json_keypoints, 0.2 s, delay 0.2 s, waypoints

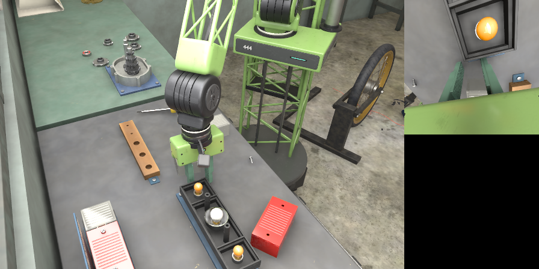R 902 107 936, 7 10 -99, 81 -59 0, 36. Base. Camera 1406 381 1566, -68 -36 -64, -47 88 0
{"arm": {"points": [893.2, 95.1, 1055.0, 879.2, 123.4, 936.0, 924.1, 90.4, 935.9]}, "base": [0.0, 0.0, 0.000]}

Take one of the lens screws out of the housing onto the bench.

{"arm": {"points": [893.6, 94.9, 1057.9, 880.0, 123.7, 938.9, 924.8, 90.7, 938.9]}, "base": [0.2, -0.2, 0.001]}
